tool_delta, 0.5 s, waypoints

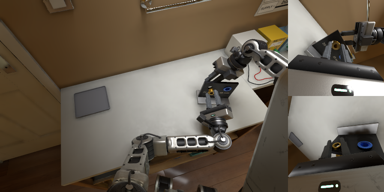R 281 579 445, -43 90 3, 90 43 -6, 27. L 273 587 378, 6 -2 100, 68 -73 -6, 27. Base. Camera 690, -3 84 54, 100 4 0

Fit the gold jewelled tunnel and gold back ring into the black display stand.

R502499501500500500474 L499499501500500500473 B500500500
